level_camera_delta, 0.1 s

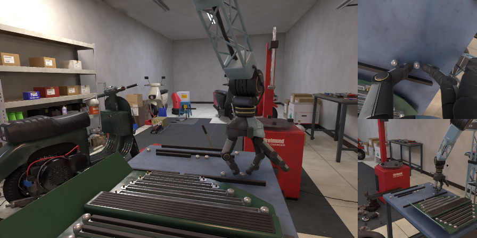R 205 293 663, 0 100 0, 100 0 -1, 21, tips 0 -23 176, 30 123 159, 0 21 178, -30 124 157. Camera 1142, 0 18 98, 100 2 0

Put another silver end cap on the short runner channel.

R500507500500500500499t500500500i500502498m500500500r500500501
